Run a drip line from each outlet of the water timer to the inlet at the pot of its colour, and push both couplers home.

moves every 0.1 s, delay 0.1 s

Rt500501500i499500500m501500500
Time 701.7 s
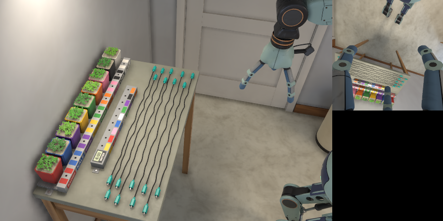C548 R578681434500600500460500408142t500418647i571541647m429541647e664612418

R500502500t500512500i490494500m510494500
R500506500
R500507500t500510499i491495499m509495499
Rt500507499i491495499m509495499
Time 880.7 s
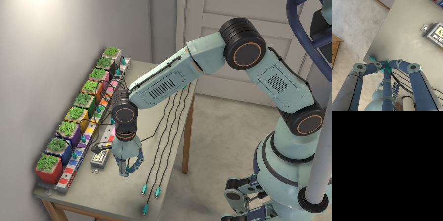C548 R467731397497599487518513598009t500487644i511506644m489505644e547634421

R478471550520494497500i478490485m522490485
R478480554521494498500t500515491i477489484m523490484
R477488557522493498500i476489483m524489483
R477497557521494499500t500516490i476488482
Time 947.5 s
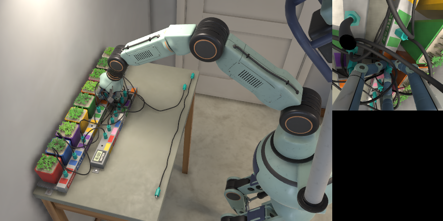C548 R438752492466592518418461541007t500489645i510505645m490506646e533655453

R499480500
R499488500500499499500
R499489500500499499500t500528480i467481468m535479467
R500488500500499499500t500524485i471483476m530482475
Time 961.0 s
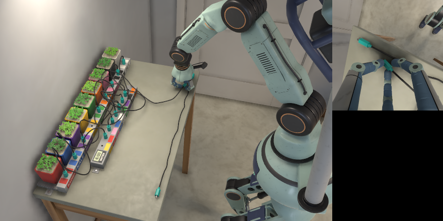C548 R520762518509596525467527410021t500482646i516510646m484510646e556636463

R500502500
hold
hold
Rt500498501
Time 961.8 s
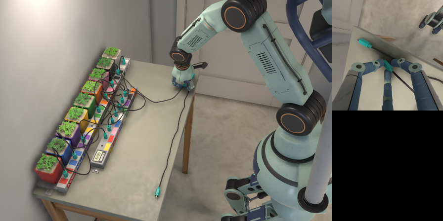C548 R520762518510596527467529410017t500482646i514508646m487508647e556636463

R500501501506500498500i496498500m504498500
R500500502505500498500t500502499i496498498m504498498
R500500502503500499500t500517491i479488485m521488485
R499497499t500529481i465481468m534480468
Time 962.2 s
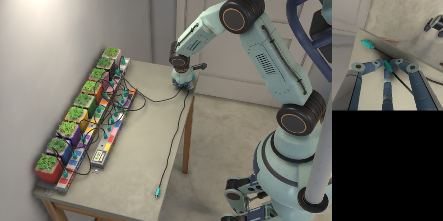C548 R520762519513593533468536412014t500483646i512506646m489506646e554636462

R498491495t500532477i461479460m539479460
R497486492t500530479i463480463m538480462
R497483492
R497486493
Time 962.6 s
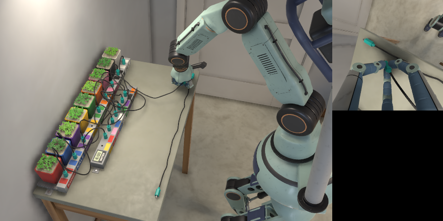C548 R519758517513593534468536413007t500487643i510504644m491504644e556634459

R499493496i463481463
hold
R500500500
hold
R498496500
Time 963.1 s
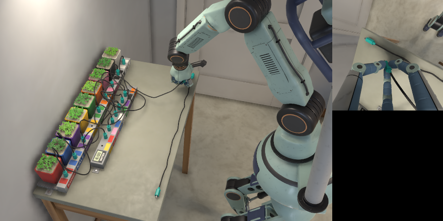C548 R519755515513593534468536413007t500487643i510504644m491505644e557632457

R495486499498501501500
R489474499495502502500
R482460499491503503500
R473452498486505505500
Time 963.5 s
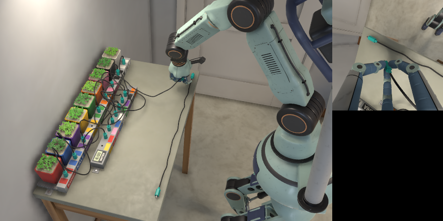C548 R516747515511595529465531412007t500487643i510504644m491505644e561629455

R465451497483506507500
R457455497482506508500
R449464495481507508500
R443475494481507509500
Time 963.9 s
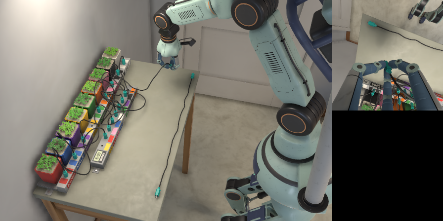C548 R499726512503600505456505410007t500487643i510504644m491505644e559632459

R438487494481507510500i462482463m538481462
R438502494482507511500
R442520495483507511500
R451533495485506509500
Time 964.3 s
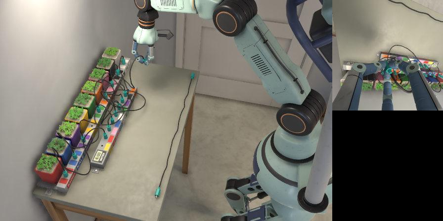C548 R473723509488597478449475418007t500487643i510505644m491505644e546649470

R467541497488505508500
R481541498492503506500
R493532500496502503500
R498520500
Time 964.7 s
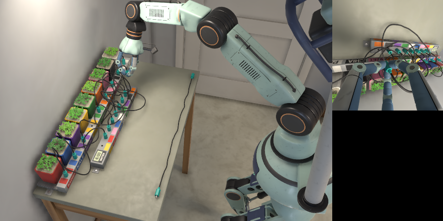C548 R460738507478591465448458426007t500487643i510505644m491505644e540662476

R500510500
hold
hold
hold
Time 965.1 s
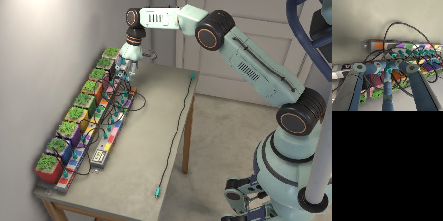C548 R460742507477591464448458426007t500487643i510505644m491505644e540663476

hold
R501508501
R501516502
R501520502500500501500
R502519501
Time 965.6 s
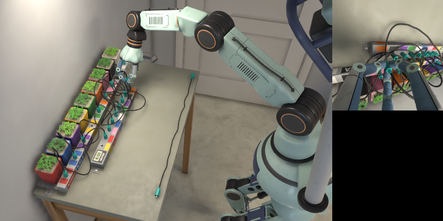C548 R460746507477590464448457426007t500487643i510505644m491505644e539664477

R503514501t500528480m539482461
R503509500
R501505500
R497501499
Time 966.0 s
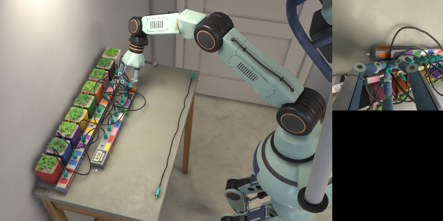C548 R461752507476590464448457426007t500488643i510505644m491506644e539666478

R493500499t500527481i461482462
R491500499
hold
R501499499
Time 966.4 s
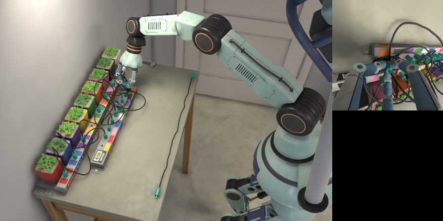C548 R458752507476590464448457426007t500488643i510505644m491506644e538668478

R504500500
R504502500
R502504500
R501505500
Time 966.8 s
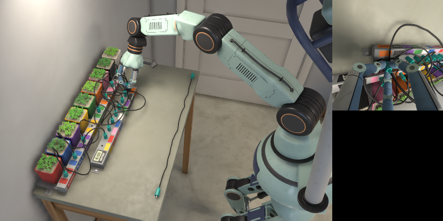C548 R460752507476590464448457426007t500488643i510505644m491506644e538667478

R500506500
hold
hold
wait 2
R500500500
